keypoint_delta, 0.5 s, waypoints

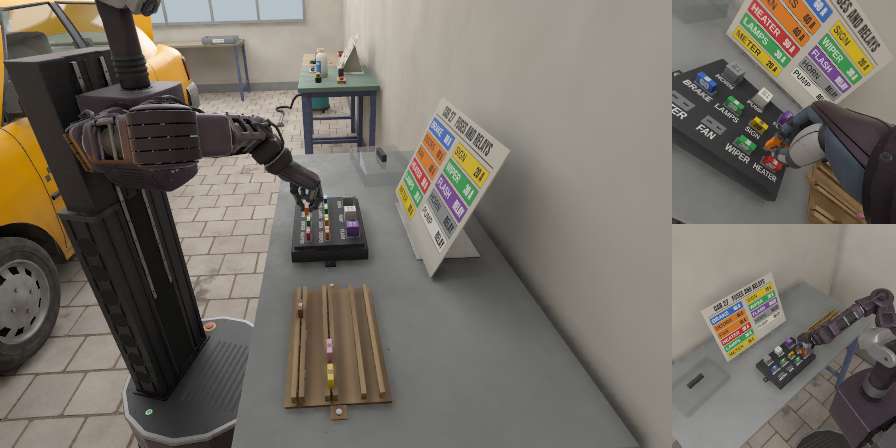R -76 417 782, 0 100 0, 100 0 4, 4, tips 12 30 104, 20 47 106, 5 47 105, -9 35 47, -18 35 43. Base. Camera 526, -1 51 86, 100 2 0

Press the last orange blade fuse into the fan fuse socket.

R498512581505500502496500501t502513496i499493497m500494496r500500500l500500500
